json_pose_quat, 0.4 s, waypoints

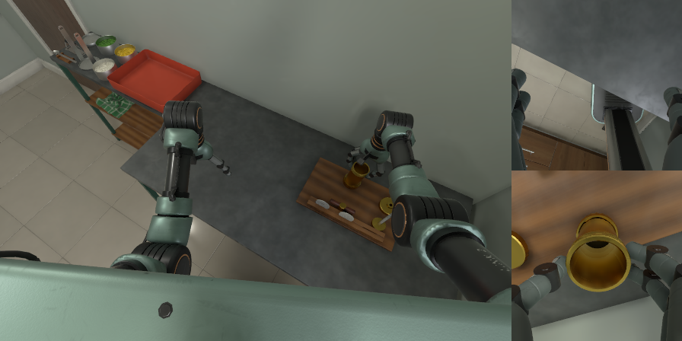R 590 -329 117, 0 0 -100, 69 72 1, 51, tips 0 -34 145, 12 34 146, -12 34 146. L 478 195 218, 0 0 -100, 0 -100 0, 126, tips 0 75 145, 12 -74 147, -12 -74 147. Base. Camera 119 6 862, 50 4 -86, 8 -100 0
{"right": {"position": [0.590, -0.329, 0.117], "rotation": [0.001, 0.374, 0.927, 0.002], "gripper": 0.051, "thumb": [0.000, -0.034, 0.145], "index": [0.012, 0.034, 0.146], "middle": [-0.012, 0.034, 0.146]}, "left": {"position": [0.478, 0.195, 0.218], "rotation": [0.000, 1.000, 0.000, -0.001], "gripper": 0.126, "thumb": [0.000, 0.075, 0.145], "index": [0.012, -0.074, 0.147], "middle": [-0.012, -0.074, 0.147]}, "base": [0.000, 0.000, 0.000]}

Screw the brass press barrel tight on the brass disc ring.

{"right": {"position": [0.590, -0.328, 0.113], "rotation": [-0.001, 0.739, 0.674, 0.000], "gripper": 0.036, "thumb": [0.000, -0.002, 0.134], "index": [0.012, 0.007, 0.139], "middle": [-0.012, 0.007, 0.139]}, "left": {"position": [0.479, 0.195, 0.218]}}
